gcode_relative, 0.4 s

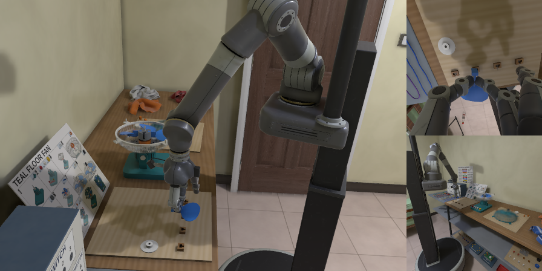R 336 392 125, 0 -3 -100, 12 -99 3, 0, tips 0 -12 175, 30 98 175, 0 10 178, -30 98 175. Base. Camera -50 1240 805, 32 -85 -42, -93 -37 6

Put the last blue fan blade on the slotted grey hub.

G91 G1 X74.6 Y-70.6 Z49.1 A-0.6 B0.2 C-18.4 S0.5
